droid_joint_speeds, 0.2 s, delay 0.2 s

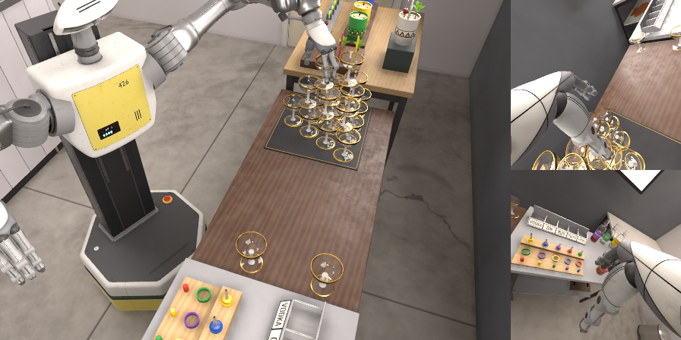R joints 74 108 -47 107 -79 76 -156, 495 -416 402, 0 0 -100, 100 0 0, 104, tips 9 -10 133, 25 112 135, 7 113 135, -11 113 131. L joints 122 124 -105 122 101 -67 11, 459 545 338, 0 1 -100, -98 18 0, 101, tips 9 8 134, 26 -110 135, 7 -110 136, -11 -44 72. Torso joints 588. Base. Camera 1100 -405 1043, -48 50 -72, 72 69 0

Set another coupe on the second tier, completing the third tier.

[0.00, 0.00, 0.00, 0.00, 0.00, 0.00, 0.00, 0.00, 0.000, 0.000, 0.000, 0.000, 0.000, 0.000, 0.000, 0.000, 0.000, 0.000, 0.000, 0.000, -0.26, -0.37, -0.07, 0.39, -0.62, 0.31, 1.02, 0.03, 0.000, 0.000, 0.000, 0.000, 0.000, 0.000, 0.000, 0.000, 0.000, 0.000, 0.000, 0.000, 0.000, 0.000, 0.000, 0.00]
